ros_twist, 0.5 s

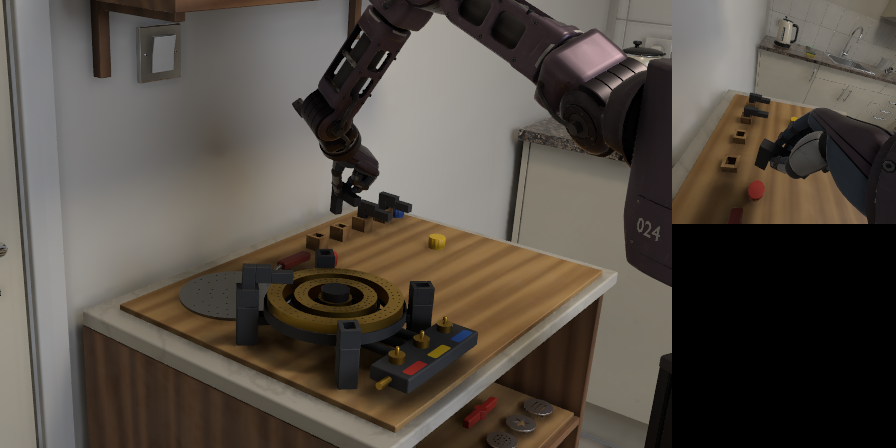R 145 -663 153, 4 -43 -90, -100 -9 0, 9, tips 13 29 105, 20 50 105, 5 50 105, -8 34 48, -18 34 43. Base. Camera 846 595 613, -45 -82 -34, -88 46 5

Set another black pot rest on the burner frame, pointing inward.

twist: {linear: {x: 0.145, y: 0.201, z: 0.017}, angular: {x: -0.02, y: 0.01, z: -0.59}}
gripper: {position: 0.000}
thumb: {thumb_x: 0.000, thumb_y: 0.000, thumb_z: 0.000}
index: {index_x: 0.000, index_y: 0.000, index_z: 0.000}
middle: {middle_x: 0.000, middle_y: 0.000, middle_z: 0.000}
ring: {ring_x: 0.000, ring_y: 0.003, ring_z: -0.003}
little: {little_x: -0.001, little_y: 0.002, little_z: 0.000}
cmd_vel: {linear: {x: 0.000, y: 0.000}, angular: {z: 0.000}}
